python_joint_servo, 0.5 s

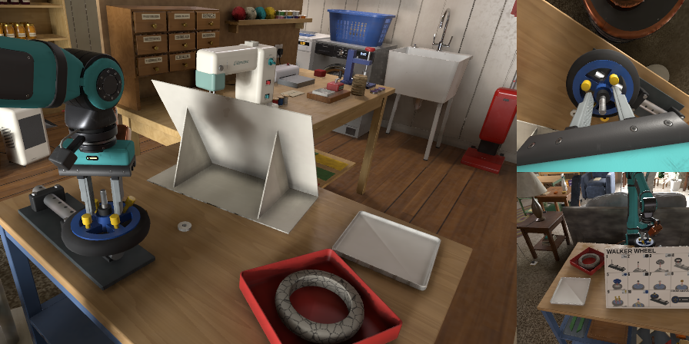R joints -38 -18 122 0 75 -29, 382 247 122, 0 0 -100, -92 39 0, 36. Camera 337 -352 488, 45 77 -45, 88 -47 7
arm.servo_j([-0.658, -0.311, 2.135, -0.004, 1.317, -0.510])
arm.gripper.move(0.036)

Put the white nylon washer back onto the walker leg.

arm.servo_j([-0.640, -0.284, 2.002, -0.004, 1.423, -0.599])
arm.gripper.move(0.044)
